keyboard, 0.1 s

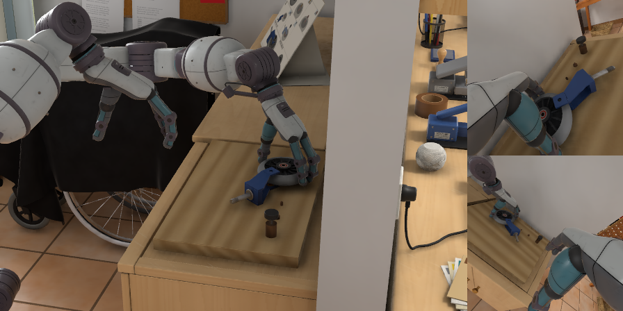R -198 656 1410, 0 100 0, 100 0 -10, 119, tips 21 -14 152, 30 130 154, 6 130 155. L 123 858 1656, -1 100 0, -70 0 71, 118, tips 21 14 151, 30 -125 154, 6 -124 154. Camera 916, 0 45 90, 100 0 0

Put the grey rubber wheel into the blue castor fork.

L> a2 s4 x15
